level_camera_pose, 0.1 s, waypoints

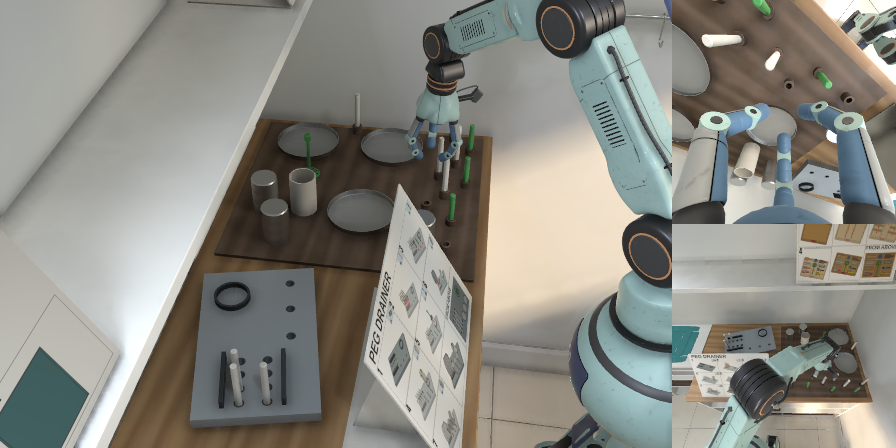R 181 983 1431, -7 100 1, -9 1 -100, 38, tips 0 -27 146, 23 13 146, -24 14 146. Base. Camera 1148, -1 64 77, 100 2 0
R545746608493600501491501400038t500500500i500500500m500500500 B500500500

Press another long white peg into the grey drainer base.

R550748613496600501489501401038t500499500 B499500501
